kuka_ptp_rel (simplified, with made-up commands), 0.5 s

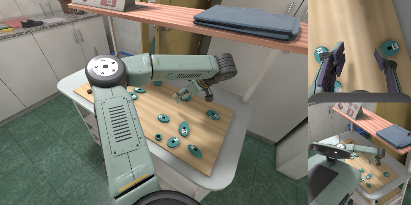R joints -42 108 90 109 101 102 62, 759 0 105, 31 45 -83, 81 -58 -1, 60. Torso joints 584. Base. Head 13 44. Camera 236 19 538, 71 16 -69, 22 -97 0

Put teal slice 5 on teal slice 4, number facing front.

PTP_REL {A1 15.68, A2 -1.12, A3 2.90, A4 -4.64, A5 -1.19, A6 1.56, A7 -6.67}
